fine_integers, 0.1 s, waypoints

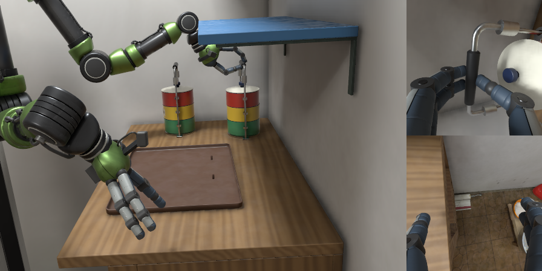R 390 -536 120, 53 -30 -79, -22 -95 21, 126, tips 0 -75 146, 12 74 147, -12 74 147. L 752 203 259, 91 -14 -38, -38 6 -92, 9, tips 0 9 143, 12 -17 146, -12 -17 147. Base. Camera 393 -1177 467, 14 94 -31, 98 -17 -5
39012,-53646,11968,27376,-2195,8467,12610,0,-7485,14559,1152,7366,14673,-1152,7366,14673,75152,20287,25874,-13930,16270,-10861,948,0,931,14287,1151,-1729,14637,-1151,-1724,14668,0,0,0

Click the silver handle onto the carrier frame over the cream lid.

38982,-53688,11941,27462,-2078,8436,12610,0,-7483,14560,1152,7361,14675,-1151,7361,14675,75132,20259,25859,-13989,16306,-10801,0,0,-2383,11934,1151,1643,12920,-1152,1661,12868,-20,-47,0
